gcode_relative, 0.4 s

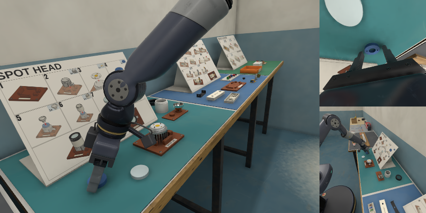R 552 422 19, 29 33 -90, -75 66 0, 57. Base. Camera 188 565 308, 65 -67 -35, -74 -67 -8

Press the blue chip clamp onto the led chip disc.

G91 G1 X-0.1 Y0.8 Z-1.6 A-0.2 B-0.1 C-0.1 S56.8
